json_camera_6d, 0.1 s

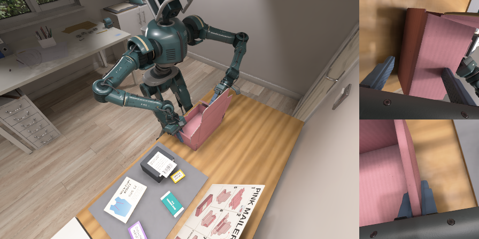R 16 108 931, 37 80 47, -66 58 -48, 9. L 203 -87 1013, -49 86 15, -45 -11 -89, 82. Base. Camera 1621, -1 -65 -76
{"right": {"position": [0.016, 0.108, 0.931], "rotation": [0.658, 0.131, -0.742, -0.658, 0.579, -0.481], "gripper": 0.009}, "left": {"position": [0.203, -0.087, 1.013], "rotation": [0.744, 0.503, -0.440, -0.452, -0.106, -0.886], "gripper": 0.082}, "base": [0.000, 0.000, 0.000]}

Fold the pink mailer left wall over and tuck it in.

{"right": {"position": [0.016, 0.108, 0.931], "rotation": [0.654, 0.133, -0.745, -0.662, 0.578, -0.478], "gripper": 0.000}, "left": {"position": [0.185, -0.072, 0.998], "rotation": [0.746, 0.495, -0.446, -0.458, -0.106, -0.883], "gripper": 0.076}, "base": [0.000, 0.000, 0.000]}
